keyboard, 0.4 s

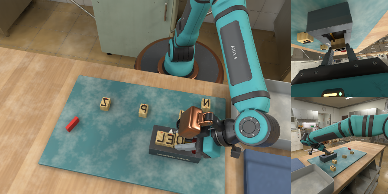R 110 659 300, -71 68 19, -21 5 -98, 39. Camera 745, 0 82 57, 100 -1 0

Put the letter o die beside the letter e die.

> a1 f8 w2 k2 x38
